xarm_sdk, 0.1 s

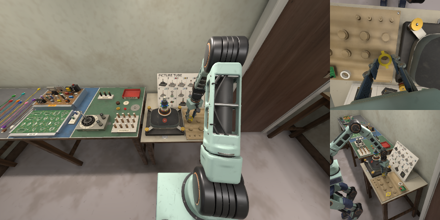R 527 -65 66, 0 0 -100, -34 94 0, 45. Base. Camera -2 135 752, 66 0 -75, 0 -100 0
arm.set_servo_cartesian([526.7, -65.5, 66.2, -179.8, 0.2, -160.4])
arm.set_gripper_position(277)
base.move(0.0, 0.0, 0.0)

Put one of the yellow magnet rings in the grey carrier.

arm.set_servo_cartesian([525.7, -60.5, 113.2, -180.0, -0.3, -168.4])
arm.set_gripper_position(260)
base.move(-0.2, 0.0, 0.0)
